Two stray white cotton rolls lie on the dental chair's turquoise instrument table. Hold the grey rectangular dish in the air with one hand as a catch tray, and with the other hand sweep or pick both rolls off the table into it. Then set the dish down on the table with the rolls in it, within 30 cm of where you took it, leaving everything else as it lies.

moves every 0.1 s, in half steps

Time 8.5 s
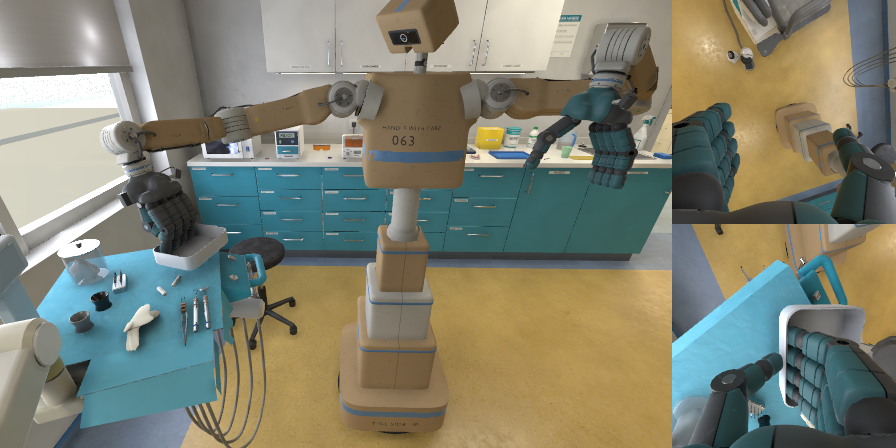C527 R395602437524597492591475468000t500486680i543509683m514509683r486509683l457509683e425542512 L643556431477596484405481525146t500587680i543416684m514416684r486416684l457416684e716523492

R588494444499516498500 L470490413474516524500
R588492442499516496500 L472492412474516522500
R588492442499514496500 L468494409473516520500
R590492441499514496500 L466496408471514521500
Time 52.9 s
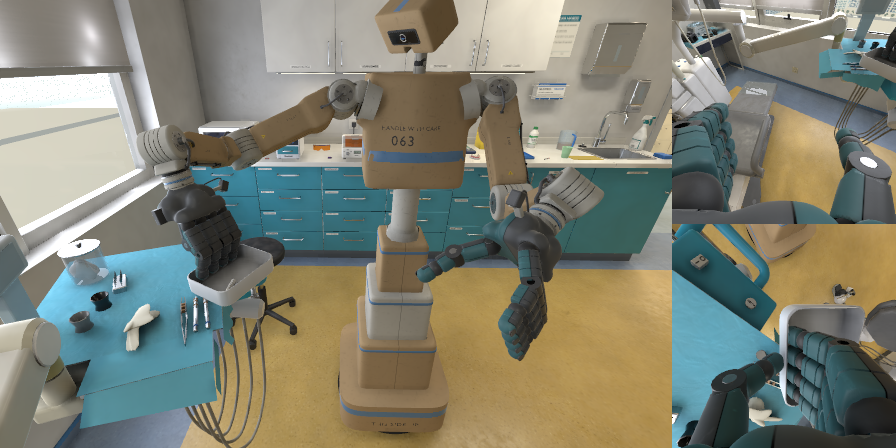C527 R427600408524596487583473451000t500487679i543510683m514510683r486510683l457510683e434556494 L555586354426553460454502589154t500592680i543412683m514412683r486412683l457412683e626585453

R412496564498484501500
R410496565500484500500
R410496565501484502500
R414498564499484503500
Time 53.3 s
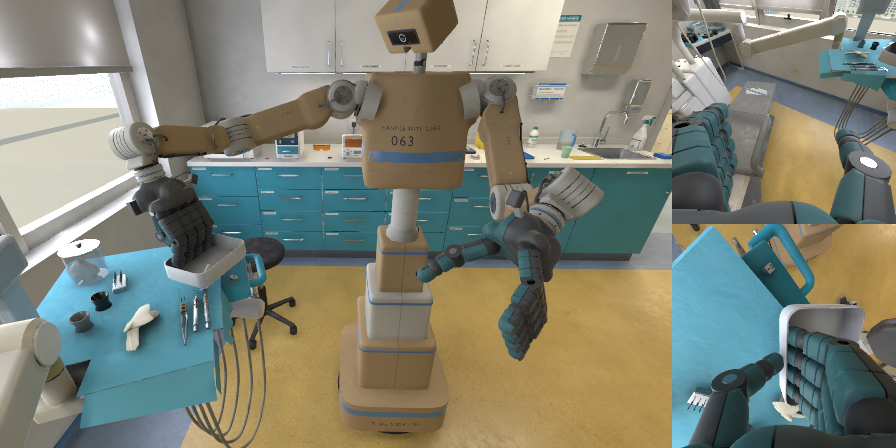C527 R407600422526596490588473462000t500487679i543510683m514510683r486510683l457510683e428548502 L555586354426553460454502589154t500592680i543412683m514412683r486412683l457412683e626585453

R413496566499484503500
R413496566501484502500
R420500562501484502500
R432508553499486504500
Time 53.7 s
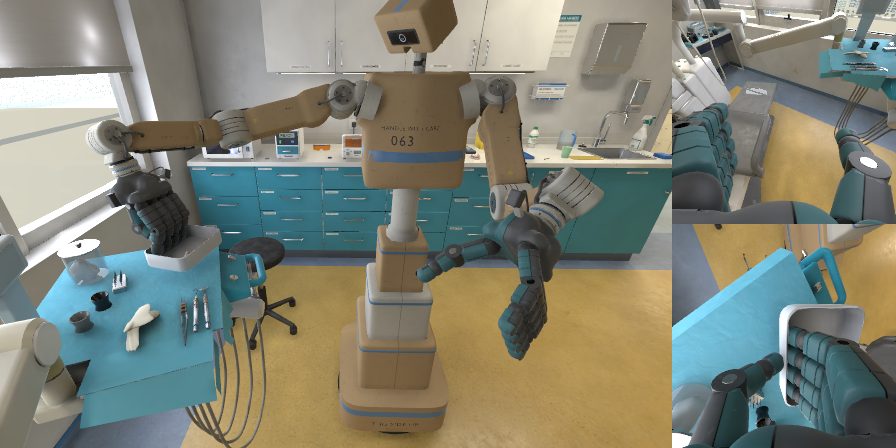C527 R388601435527596492592472473000t500487679i543510683m514510683r486510683l457510683e427543503 L555586354426553460454502589154t500592680i543412683m514412683r486412683l457412683e626585453

R451518541501490504500t500522489i500489495m500489495r500489495l500490495
R469524528501494502500
R493526515
R503520509
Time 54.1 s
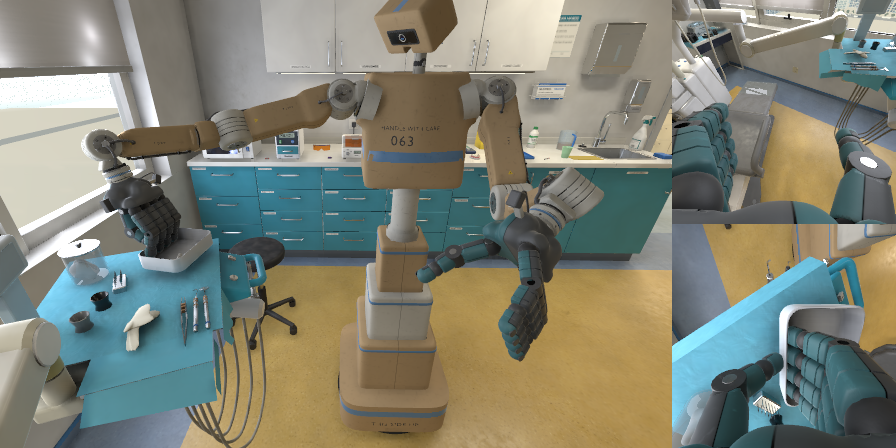C527 R381607439527596494593472477000t500487679i543509683m514509683r486509683l457509683e428542498 L555587353426553460454502589154t500592680i543412683m514412683r486412683l457412683e626585453

R508510506
hold
hold
hold
hold
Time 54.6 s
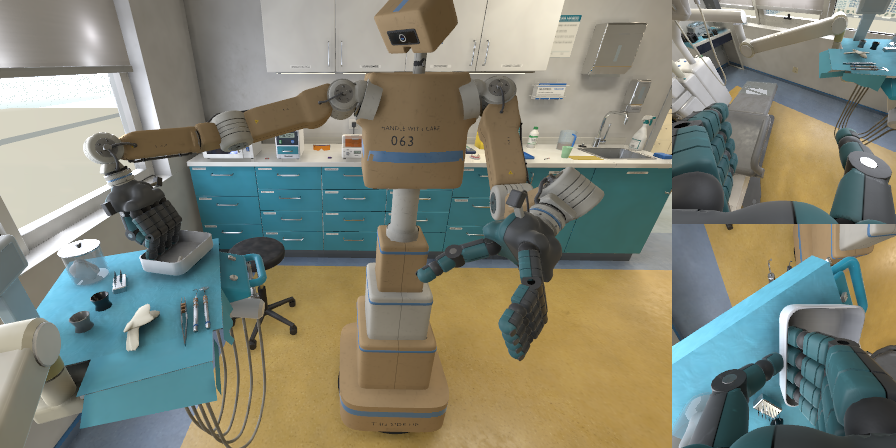C527 R381608439526596494594473477000t500487679i543509683m514509683r486509683l457509683e428543498 L555586354426553460454502589154t500591680i543412683m514412683r486412683l457412683e626585453

R506498506
R509500507
R510502509498502501500
R508502510
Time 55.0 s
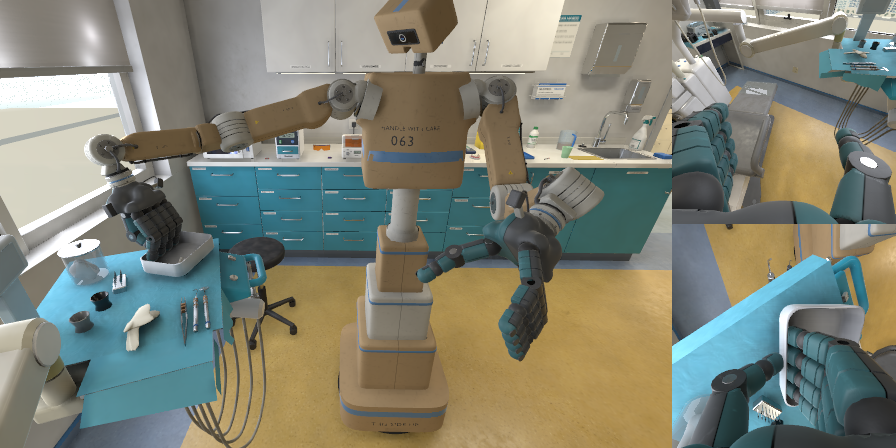C527 R381609439526596494594474477000t500487679i543509683m514509683r486509683l457509683e428544499 L555586353426553460454502589154t500591680i543412683m514412683r486412683l457412683e626585453

R508504510
R509504507
R508506506
R506506506
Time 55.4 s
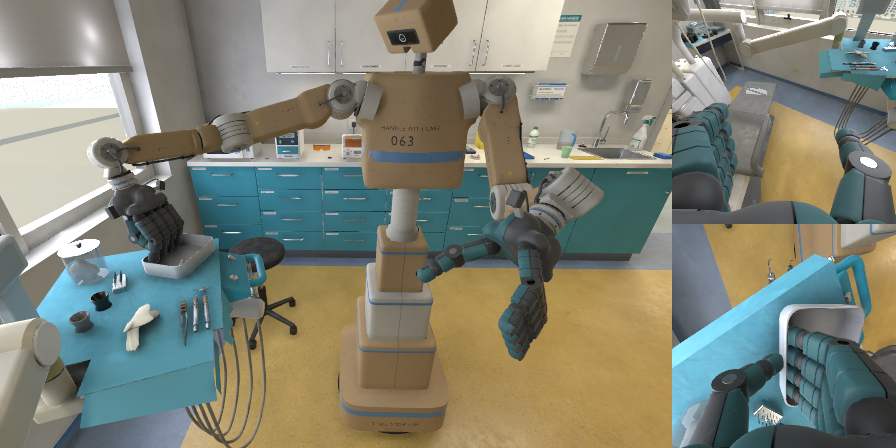C527 R382612440526596493593473477000t500487679i543509683m514509683r486509683l457509683e428545500 L555586354426553460454502589154t500592680i543412683m514412683r486412683l457412683e626585453

R506504506
R506504506
R508494506
hold
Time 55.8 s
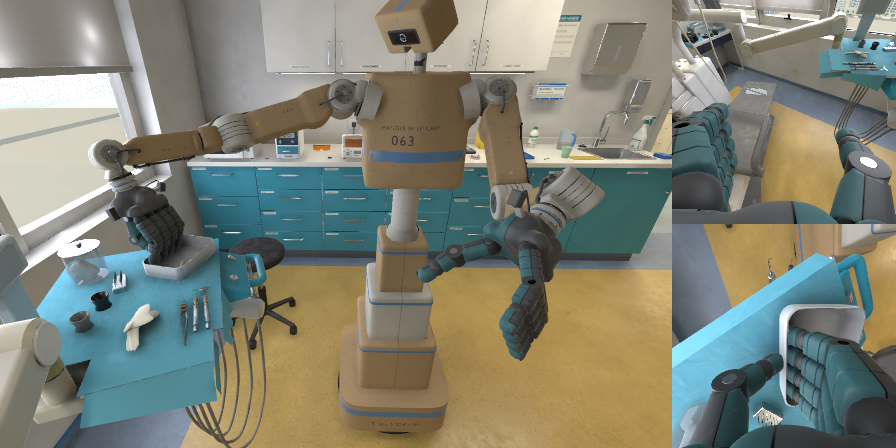C527 R382612440526596493594474477000t500487679i543509683m514509683r486509683l457509683e428545500 L556586354426553460454502589154t500592680i543412683m514412683r486412683l457412683e626585453

hold
hold
hold
hold
R505490507t500513495i500494498m500494498r500494498l500494498
